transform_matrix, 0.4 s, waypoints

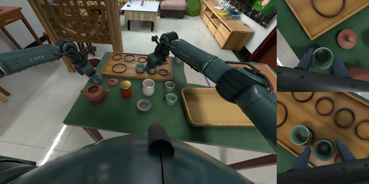R 655 10 45, 30 29 -91, 71 -71 0, 66. L 537 302 31, 24 -25 -94, -71 -71 1, 50. Base. Head 8 50. Camera 106 11 459, 64 9 -77, 14 -99 0
right matrix: 0.641 0.708 0.297 0.655 0.644 -0.706 0.293 0.010 0.417 0.003 -0.909 0.045; gripper: 0.066
left matrix: 0.667 -0.706 0.237 0.537 -0.661 -0.708 -0.250 0.302 0.345 0.010 -0.939 0.031; gripper: 0.050
base: 0.000 0.000 0.000
head: 0.140 0.871

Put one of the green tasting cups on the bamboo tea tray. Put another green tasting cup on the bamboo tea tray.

right matrix: 0.635 0.718 0.286 0.646 0.653 -0.696 0.296 0.005 0.412 -0.002 -0.911 0.102; gripper: 0.072
left matrix: 0.667 -0.706 0.237 0.537 -0.662 -0.708 -0.247 0.302 0.342 0.008 -0.940 0.063; gripper: 0.047
head: 0.139 0.868
